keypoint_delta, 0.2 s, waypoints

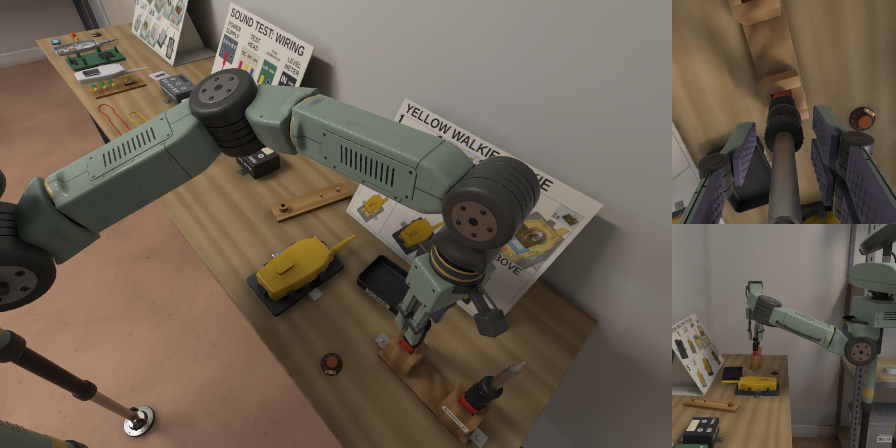R 159 462 227, 0 100 0, -90 0 -44, 41. Base. Camera 1407, 5 75 66, 100 -6 0

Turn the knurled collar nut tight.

R500500500464500483536500517
